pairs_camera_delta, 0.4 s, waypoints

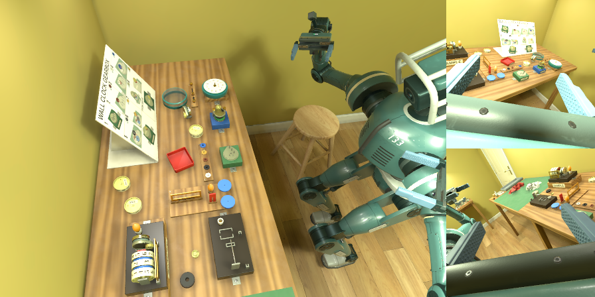R 312 -330 1023, -36 77 -52, -91 -16 39, 110. L 432 58 671, -88 -35 33, 48 -67 56, 110. Base. Camera 912, 2 -62 -79

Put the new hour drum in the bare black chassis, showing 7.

R: position x=+0 y=+0 z=+0 | L: position x=+0 y=+0 z=+0 | base forward=+102 left=+60 turn_left=-5.0
